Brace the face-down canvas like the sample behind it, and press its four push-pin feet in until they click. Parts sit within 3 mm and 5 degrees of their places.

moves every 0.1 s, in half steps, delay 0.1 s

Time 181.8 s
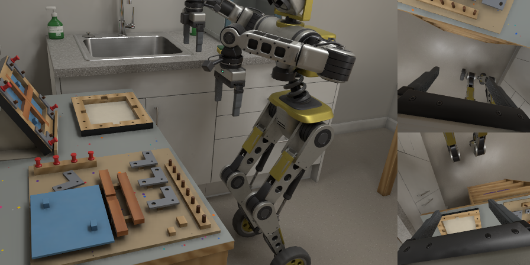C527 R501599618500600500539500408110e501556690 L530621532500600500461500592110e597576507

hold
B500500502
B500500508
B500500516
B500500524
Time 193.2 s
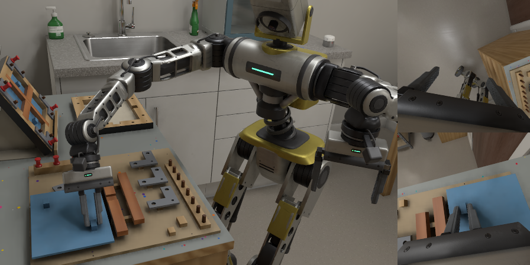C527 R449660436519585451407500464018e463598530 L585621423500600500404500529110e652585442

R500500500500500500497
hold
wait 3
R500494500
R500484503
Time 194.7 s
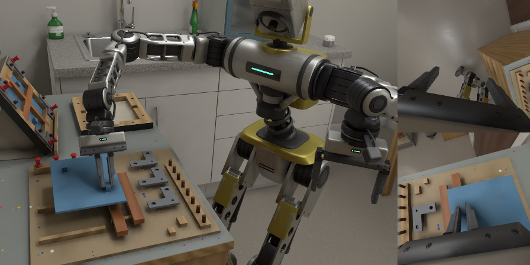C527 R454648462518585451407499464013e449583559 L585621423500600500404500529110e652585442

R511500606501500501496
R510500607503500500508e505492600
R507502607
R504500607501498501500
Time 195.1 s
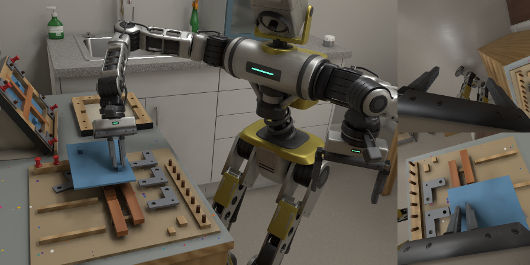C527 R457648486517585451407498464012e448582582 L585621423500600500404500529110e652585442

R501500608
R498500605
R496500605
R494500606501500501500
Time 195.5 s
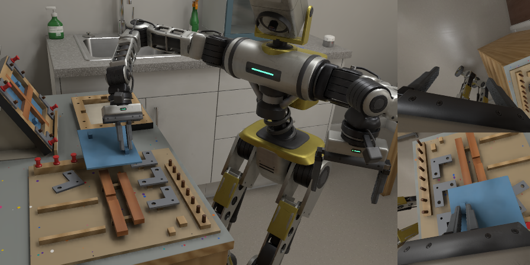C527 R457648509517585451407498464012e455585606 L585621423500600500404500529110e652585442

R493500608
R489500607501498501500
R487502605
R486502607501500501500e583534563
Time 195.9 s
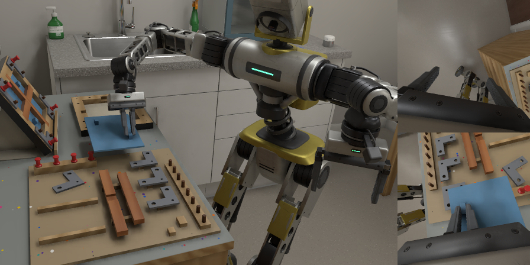C527 R456648532516586451407497464012e470592627 L585621423500600500404500529110e652585442

R483500607503500503500e584532556
R481500605e575528540
R479500606
R476500606
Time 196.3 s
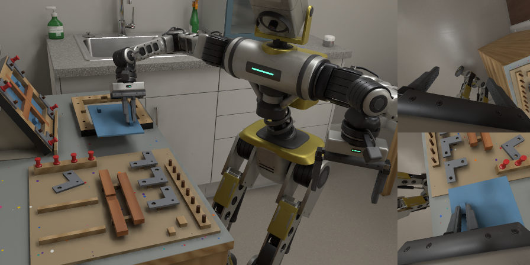C527 R453648556515586452407496464011e489599639 L585621423500600500404500529110e652585442

R473500606501500501500
R471500604e540508513
R473500603501498501500e530508509
R470500600e521504506
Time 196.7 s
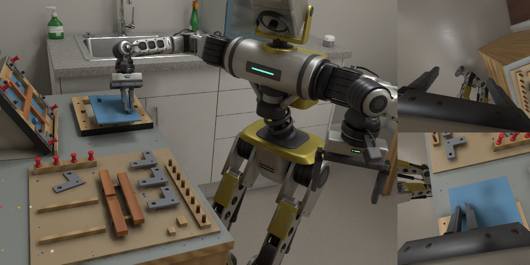C527 R448648579515586452407496464011e500601644 L585621423500600500404500529110e652585442

R471506596501500501500e513498504
R472514586e504498501
R481530559e499504499
R490542529e497508497
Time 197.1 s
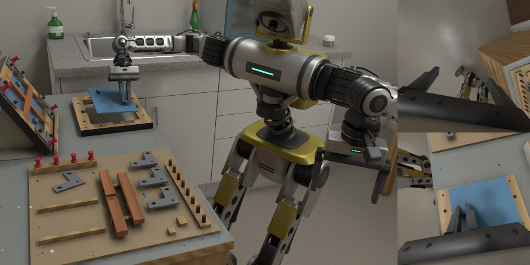C527 R442649600514586452407495463011e504601645 L585621423500600500404500529110e652585442

R496530510
R499510501501500501500
hold
hold
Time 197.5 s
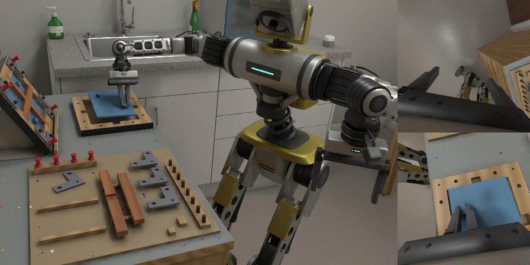C527 R441655604514587452407495463011e503603644 L585621423500600500404500529110e652585442

R499506499
R499514499
R499518499
R499516499
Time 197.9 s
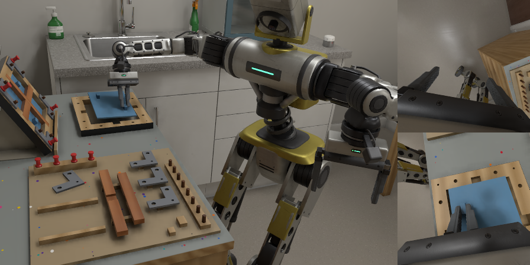C527 R440656603514587453407495463011e503603644 L585621423500600500404500529110e652585442

R506508497
R511504497
R507510498498500493500
R500516500495500487500
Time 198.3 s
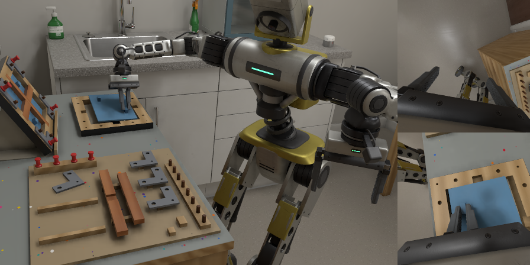C527 R441659603514587453407495463011e504603644 L585621423500600500404500529110e652585442

R494520500497500492500
R496520502500500497500
R499516501
R499510501500500500515
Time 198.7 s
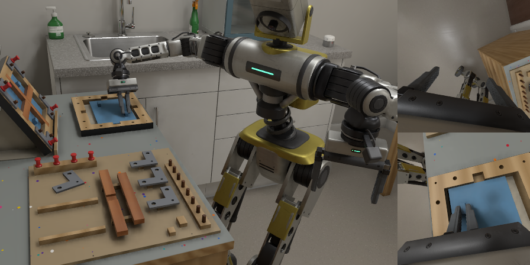C527 R441663603520585451407500463011e500603643 L585621423500600500404500529110e652585442

hold
hold
hold
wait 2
R500484500
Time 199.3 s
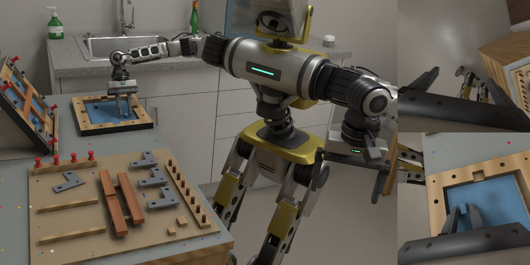C527 R441664603520585451407500463026e500603643 L585621423500600500404500529110e652585442

R500466497e506498503
R502444480503500500500e507492504
R505432459504500501503e500488503
R509454432507500501500e490488499
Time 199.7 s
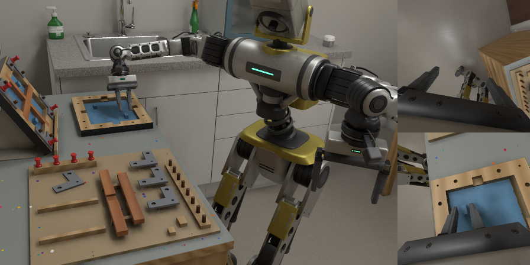C527 R441657601519585452407500463026e500602644 L585621423500600500404500529110e652585442

R511484409509500502500e479494494
R510500401510500504500
R512502399510500504503
R513502400510500504500
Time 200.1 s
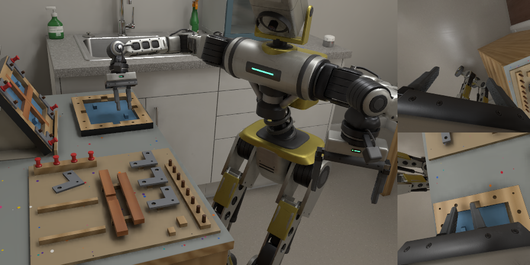C527 R443651583517589458407500463029e496600642 L585621423500600500404500529110e652585442

R513502400509502505500
R510500401509502505500e433488463
R510500401510500504503
R510500401510500504500
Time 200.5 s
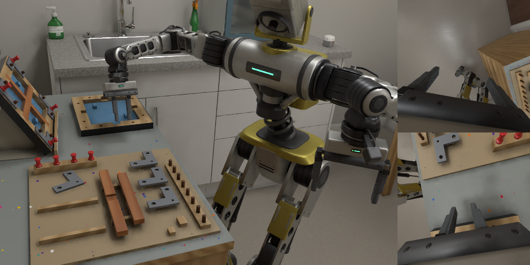C527 R446651561514592465407500463032e483596637 L585621423500600500404500529110e652585442

R513502400510500504500
R512502402507500504500
R512502402507500504500
R510500401510502504500
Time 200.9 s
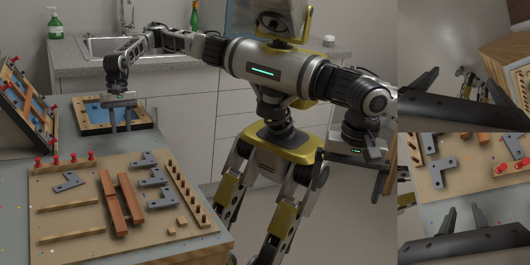C527 R448652539511595472407500463035e465590622 L585621423500600500404500529110e652585442

R510498401510502504503
R512500399510500504500e452470390
R512500399509500505500e463468381
R512500399509500505500e474474381
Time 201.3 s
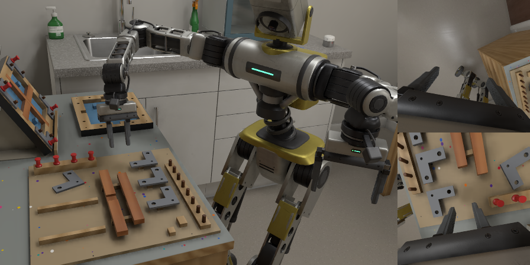C527 R451652517509598480407501463038e452584598 L585621423500600500404500529110e652585442

R512500402510500504500e484488382
R512500402510500504500e495492378
R513502400509500505500e507492378
R512500399509500505500
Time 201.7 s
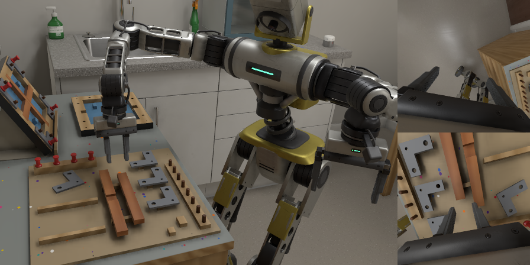C527 R453652494506599488407501464038e448580571 L585621423500600500404500529110e652585442

R512500399510500504500
R510500401510500504500
R510500403509500505500
R511506415507500504500
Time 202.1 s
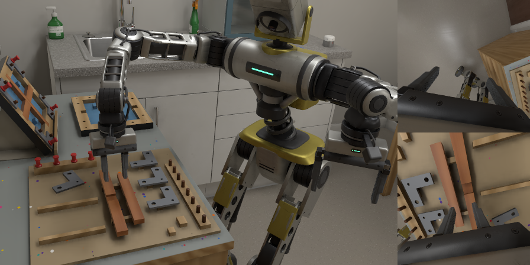C527 R456652472503600496407501464038e454580545 L585621423500600500404500529110e652585442

R509512432504500504500
R503510462
hold
R497498500500500500500
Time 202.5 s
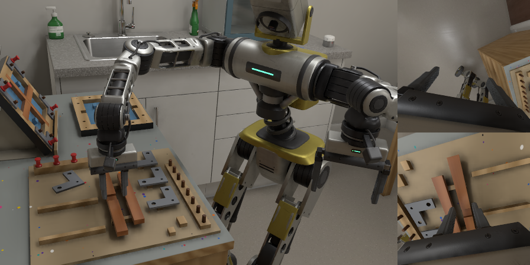C527 R458654458500600500407500464038e463584528 L585621422500600500404500529110e652585442

hold
R500500500
R500504500
R500518500
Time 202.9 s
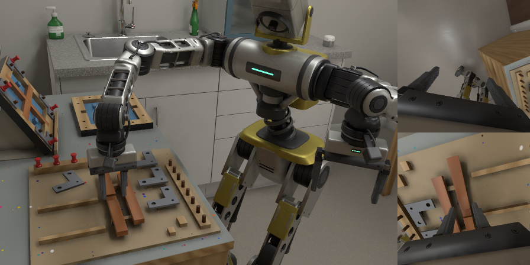C527 R457654458500600500407500464038e463584528 L585621423500600500404500529110e652585442

R499534499
R499538499
R500532500
R500518500
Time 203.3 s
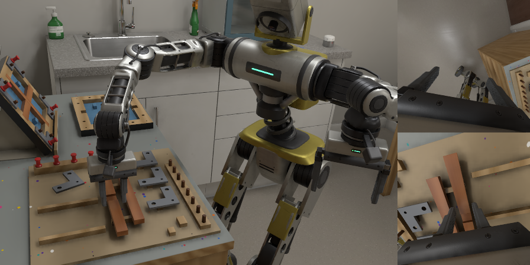C527 R457660457500600500407500464038e464588527 L585621423500600500404500529110e652585442

hold
hold
R501500501500500500462
hold
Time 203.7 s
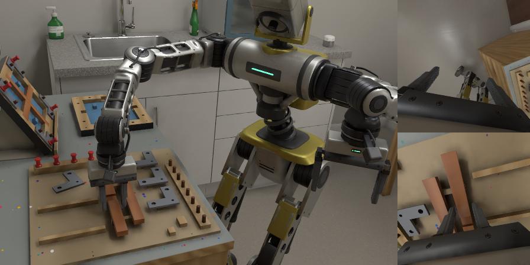C527 R457662457500600500407500464038e464589527 L585621423500600500404500529110e652585442

hold
hold
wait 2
R499492499
R499482501
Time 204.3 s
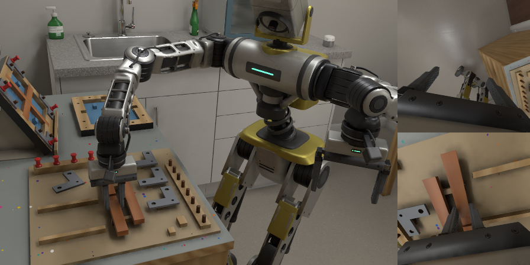C527 R457662458500600500407500464025e464589527 L585621423500600500404500529110e652585442

R497456521
R490434546
R483450574501500499500
R480482596503500497500
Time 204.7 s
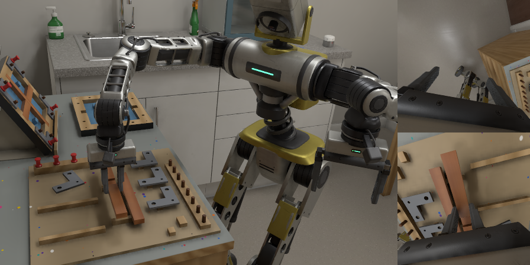C527 R456652464500600500407500464025e460583533 L585621423500600500404500529110e652585442

R479498606e458480598
R477498607503500497500e467484598
R477500607e474492599
R477500607503500497500e481498600
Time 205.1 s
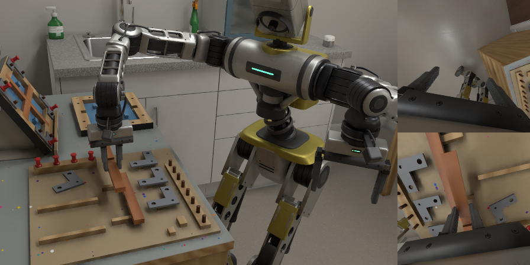C527 R451651487502600501407502464025e451578554 L585621423500600500404500529110e652585442

R479500606503500497500e490500599
R479500606503498497500e497504601
R479498606503500497500e504506602
R477498607503500497500
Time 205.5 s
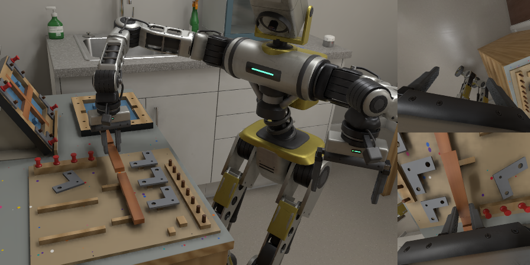C527 R446650511504600502407504463025e448578577 L585621423500600500404500529110e652585442

R477500607
R479500606503500497500
R477498604
R477498604504500498500
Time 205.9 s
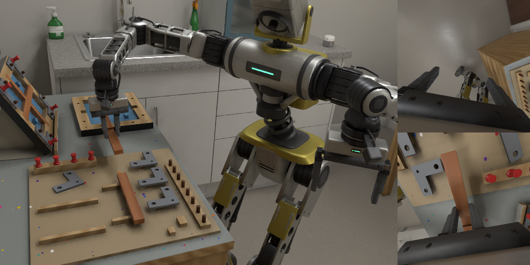C527 R441650534505600503407506464025e453582600 L585621423500600500404500529110e652585442

R479500606504500498500
R479500606503500497500
R476498606
R476498606503500497500
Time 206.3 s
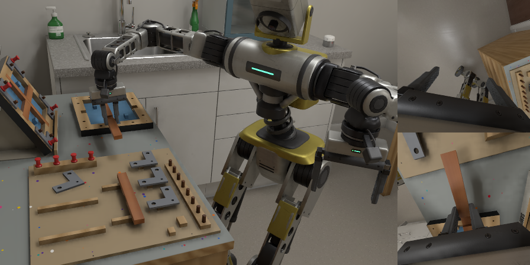C527 R437650558507600504407508464025e462588618 L585621423500600500404500529110e652585442

R479498606e553534552
R479500606e553534546
R479500606503500497500e548530536
R477500604
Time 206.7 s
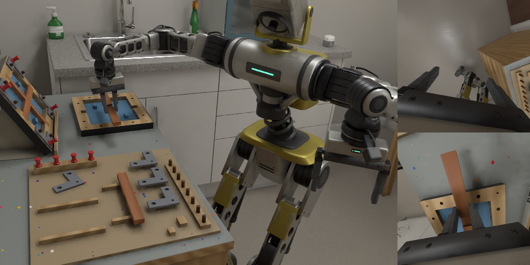C527 R432650582508600505407510464025e475595631 L585621423500600500404500529110e652585442

R477504601
R481510594504500498500
R487524567
R491536536
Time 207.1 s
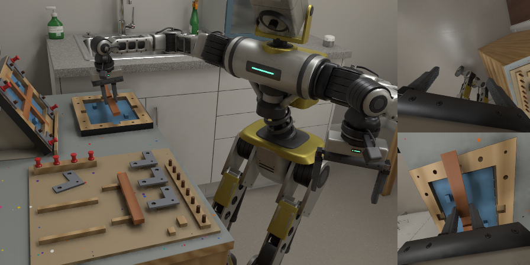C527 R427652603510599507408512464025e483599636 L585621423500600500404500529110e652584442

R495526514
hold
R500500500
hold
R501502499
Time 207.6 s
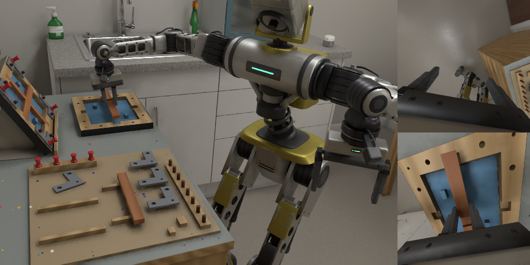C527 R427656606510599507408512464025e484599637 L585621423500600500404500529110e652584442

R500512497e499506499
R501522499e499508499
R500520500
R500514500
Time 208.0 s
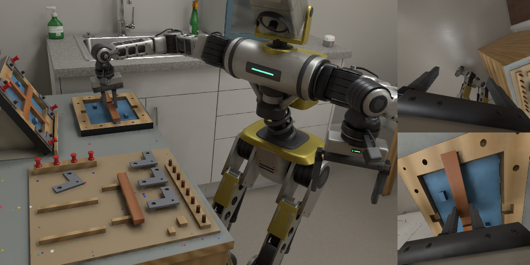C527 R427659606510599507408512464025e484600637 L585621423500600500404500529110e652585442

R501508496
R503504494
R501504496496498499500
R499504499494498497500
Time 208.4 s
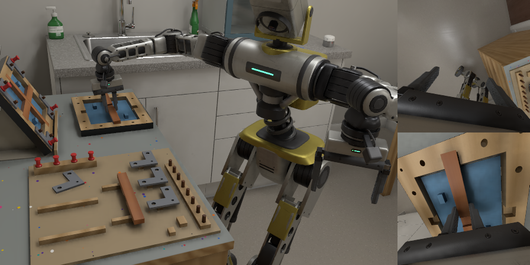C527 R427661605510599507408512464025e484599637 L585621423500600500404500529110e652585442

R496502499
R496500499499500501500
R497504500493500513500
R500508500490498523500
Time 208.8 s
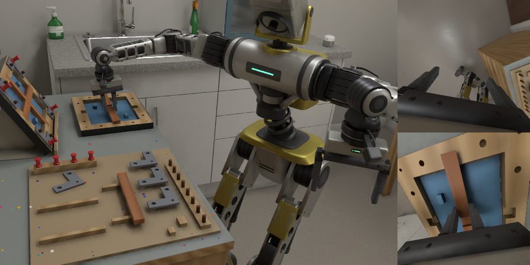C527 R426662605510599504408511463025e483599636 L585621423500600500404500529110e652585442

R501514501494500516500
R500518500
R500514500500500500500
hold
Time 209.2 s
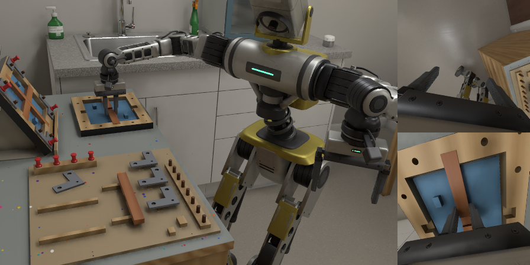C527 R426665605500600500407500463025e489602639 L585621423500600500404500529110e652585442

hold
R500502500500500500511
hold
hold
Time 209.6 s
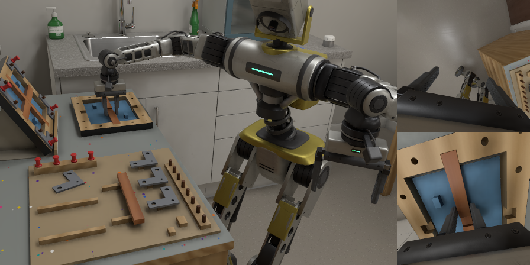C527 R427665605500600500407500463036e489602639 L585621423500600500404500529110e652585442

hold
R500492500e503506500
R500478500e503506500
R502456489
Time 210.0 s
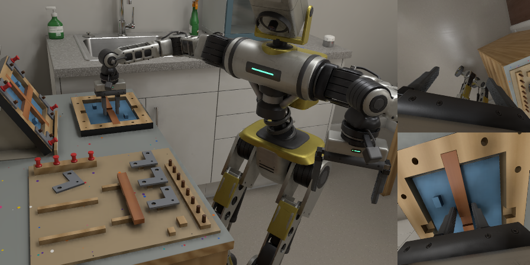C527 R427664605500600500407500463036e490602639 L585621423500600500404500529110e652585442

R509434467
R517440440e483494492
R525470414e470492486
R527494400e461488480
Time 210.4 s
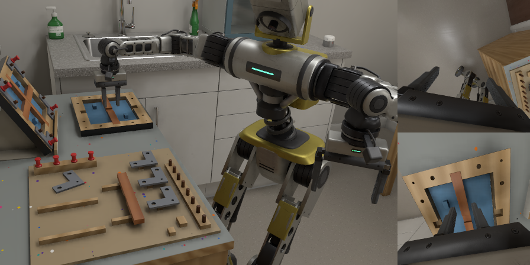C527 R429652595500600500407499463036e488601639 L585621423500600500404500529110e652585442

R530500397e454484473
R529500396e448476468
R531502395e443470461
R531500395e440468453
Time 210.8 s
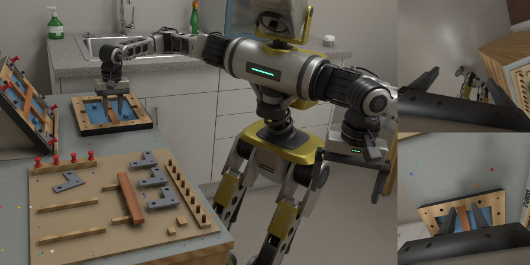C527 R436652572500600500407500463036e478597633 L585621423500600500404500529110e652585442

R529500396
R529500396500502500500
R530500397
R530500397
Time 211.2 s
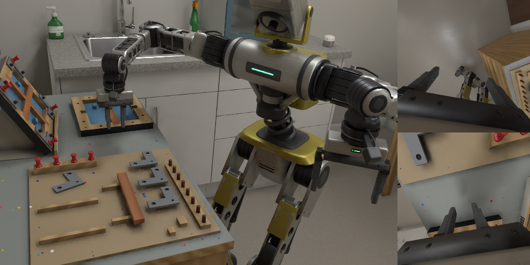C527 R442652549500600501407500463036e464589620 L585621423500600500404500529110e652585442

R529498396e451458406
R530498394
R529498396
R530502397
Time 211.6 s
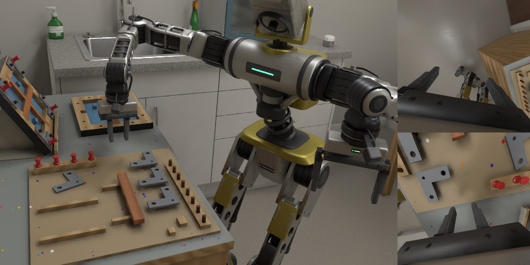C527 R449652526500600501407500463036e452581598 L585621423500600500404500529110e652585442

R529500396
R529500396
R529500396e502490392
R530500397e510490395
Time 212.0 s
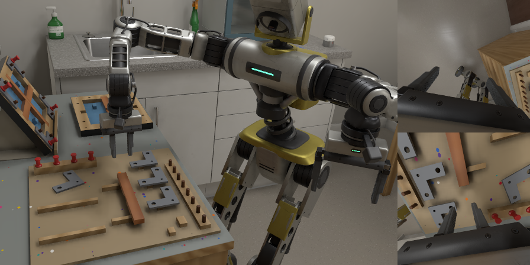C527 R455652503500600501407500464036e448577574 L585621423500600500404500529110e652585442

R530498397
R527502403
R524510416
R516510444
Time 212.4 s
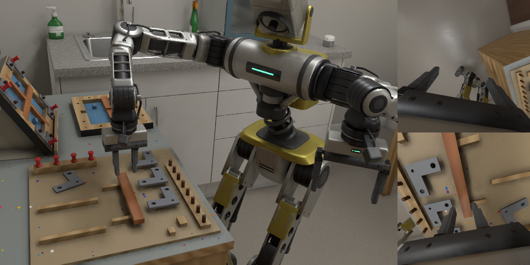C527 R461653481500600501407500463036e452577551 L585621423500600500404500529110e652585442

R508504477
R501500496
hold
hold
R497520500500502500500
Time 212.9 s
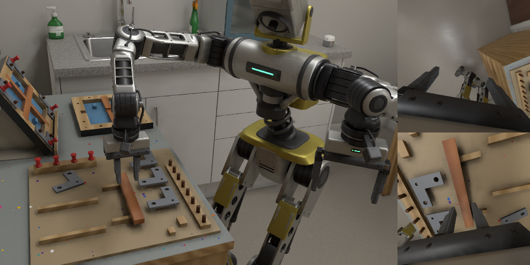C527 R463654476500600500407500463036e454579544 L585621423500600500404500529110e652585442

R497538500
R500540500
R500530500
R500516500
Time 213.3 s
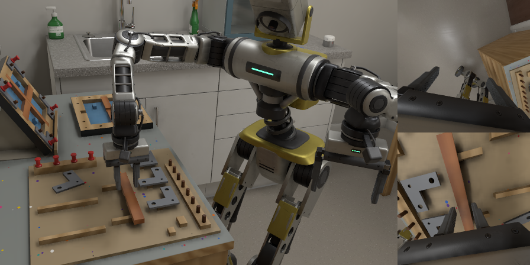C527 R463660475500600500407500464036e454582543 L585621423500600500404500529110e652585442

R500506500
hold
R500500500500500500464
hold
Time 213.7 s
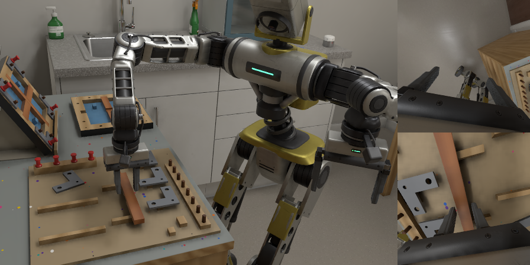C527 R463662476500600500407500464036e454583543 L585621423500600500404500529110e652585442

hold
hold
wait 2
R500494500
R499482504
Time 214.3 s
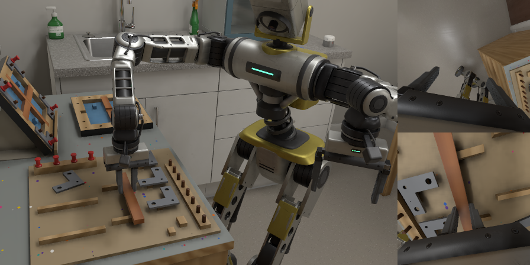C527 R463662476500600500407500464025e454583543 L585621423500600500404500529110e652585442

R495454523499506501500
R489434544499516501500
R483450574500524500500
R478482597501530501500e480478593
